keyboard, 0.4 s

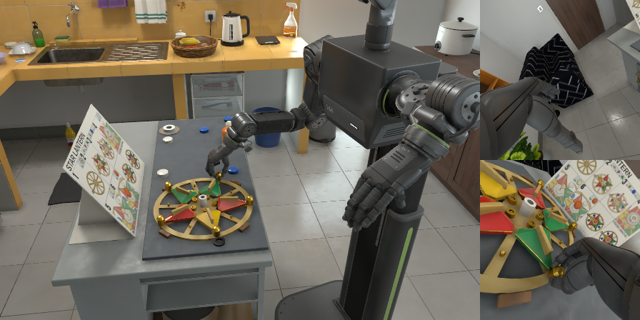R -80 785 1184, 0 100 1, -96 0 -28, 14, tips 13 25 104, 21 50 106, 5 53 105, -9 36 47, -18 35 43. L 214 403 506, 0 100 0, 93 0 36, 81, tips 13 10 103, 18 -89 104, 3 -90 105, -11 -90 102, -24 -88 86. Base. Camera 830, 0 52 85, 100 0 0

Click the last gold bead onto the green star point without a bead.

R> z4 thumb -2 -19 6 index 3 13 4 middle 0 10 4
